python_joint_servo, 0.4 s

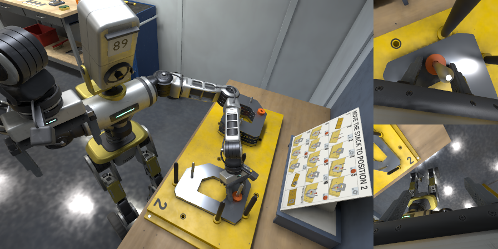R joints -12 147 50 81 146 -113 36, 332 -229 465, 0 0 -100, 0 -100 0, 110. L joints 77 48 -85 98 -115 67 40, 541 198 35, 40 -10 -91, -25 -97 0, 52. Torso joints 422. Base. Camera 675 -241 814, -50 50 -70, 68 73 4
right.servo_j([-0.217, 2.559, 0.872, 1.411, 2.551, -1.980, 0.636])
right.gripper.move(0.110)
left.servo_j([1.335, 0.831, -1.485, 1.713, -2.008, 1.166, 0.690])
left.gripper.move(0.052)
torso.move(0.422)
base.move(0.000, 0.000, 0.000)

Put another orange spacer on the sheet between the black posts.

left.servo_j([1.366, 0.837, -1.466, 1.726, -1.978, 1.205, 0.682])
